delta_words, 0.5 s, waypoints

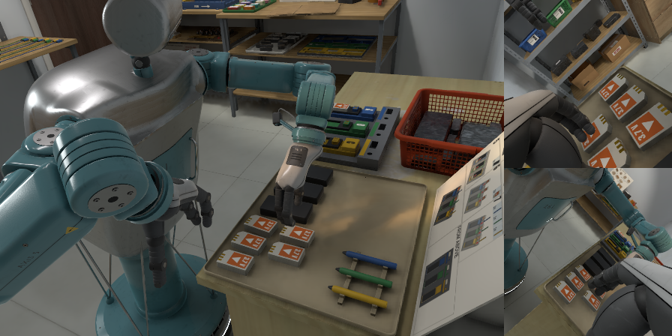R -132 366 389, -1 100 0, 33 1 95, 96, tips 15 -12 123, 21 106 124, 4 106 125. L 37 494 608, 0 100 0, 44 0 90, 47, tips 15 -16 124, 21 -77 126, 4 -78 126. Base. Camera 1317, -5 54 84, 100 9 0

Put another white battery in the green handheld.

R right 0 tipaway 0t500500500i500500500 L left 23 down 20 near 63 tipaway 0 open 1t500500500i500500500m500500500 B500500500
